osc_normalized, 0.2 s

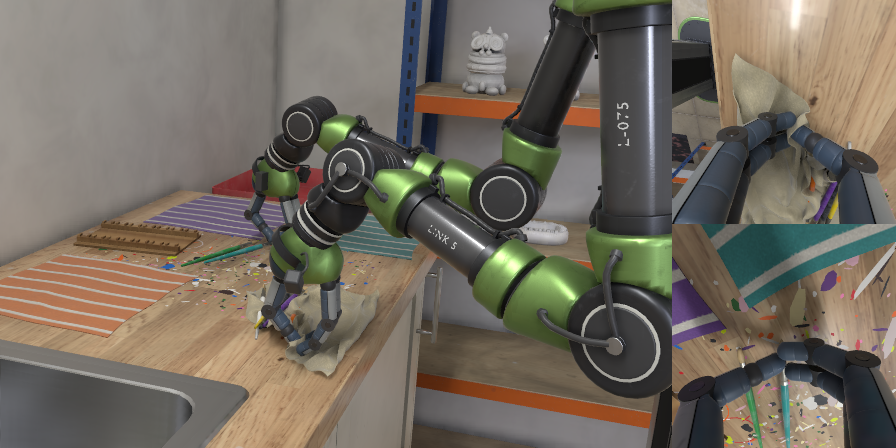R 575 -282 925, 0 0 -100, -96 29 0, 0, tips 0 -8 129, 12 3 129, -12 7 131. L 376 95 925, -2 -8 -100, 100 6 -3, 0, tips 0 14 143, 12 3 144, -12 4 145. Base. Camera 86 950 1330, 28 -92 -27, -95 -30 5

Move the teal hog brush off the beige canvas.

[0.005, -0.005, -0.029, 0.000, 0.000, 0.000, 1.00, 0.000, 0.000, 0.000, 0.000, 0.000, 0.000, 0.000, 0.000, 0.000, 0.000, 0.000, 0.000, 0.000, 0.000, 0.000, 0.99, 0.000, 0.000, 0.000, 0.000, 0.000, 0.000, 0.000, 0.000, 0.000, 0.000, 0.000, 0.000]
